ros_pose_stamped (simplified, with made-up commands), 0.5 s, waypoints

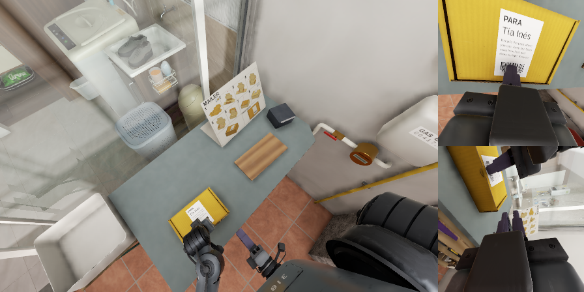R 156 -103 1027, 98 4 -20, 20 1 98, 11. L 272 -6 967, 18 -18 -97, 5 -98 19, 0. Base. Camera 210 -38 1787, 36 -27 -89, -61 -79 0
right_pose: {position: {x: 0.1561, y: -0.1032, z: 1.0269}, orientation: {x: 0.536, y: 0.561, z: 0.456, w: 0.436}}
right_gripper: {position: 0.0112}
left_pose: {position: {x: 0.2716, y: -0.0057, z: 0.9668}, orientation: {x: 0.991, y: 0.033, z: 0.089, w: 0.093}}
left_gripper: {position: 0.0000}
base: {forward: 0.0000, left: 0.0000, turn_left: 0.000}

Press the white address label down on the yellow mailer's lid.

right_pose: {position: {x: 0.1580, y: -0.1504, z: 1.0549}, orientation: {x: 0.536, y: 0.561, z: 0.456, w: 0.436}}
right_gripper: {position: 0.0502}
left_pose: {position: {x: 0.2651, y: 0.0359, z: 1.0127}, orientation: {x: 0.988, y: 0.034, z: 0.119, w: 0.091}}
left_gripper: {position: 0.0340}
